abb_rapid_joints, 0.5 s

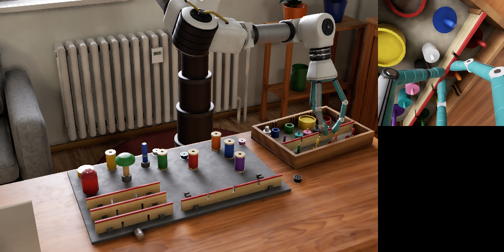R joints 71 8 -98 101 50 -87 98, 547 118 883, 32 -3 -95, 95 -2 32, 12, tips 0 1 196, 15 11 200, -15 11 200. Torso joints 439. Base. Camera 1405 -830 1534, -77 44 -46, 50 87 -1
MoveAbsJ [70.5,8.1,-98.3,100.7,49.6,-87.3,98.2], vmax, fine, tool0;
g_MoveTo 12.2;
Set_thumb [0.0,0.7,196.0];
Set_index [15.0,10.5,200.3];
Set_middle [-15.1,10.5,200.4];
Set_torso [439.3];
Set_base [0.0,0.0,0.0];

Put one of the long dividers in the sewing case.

MoveAbsJ [70.2,8.1,-98.5,100.6,49.2,-87.1,98.3], vmax, fine, tool0;
g_MoveTo 11.8;
Set_thumb [0.0,4.2,193.8];
Set_index [16.7,4.4,197.4];
Set_middle [-16.5,4.4,197.5];
Set_base [0.0,0.2,0.0];
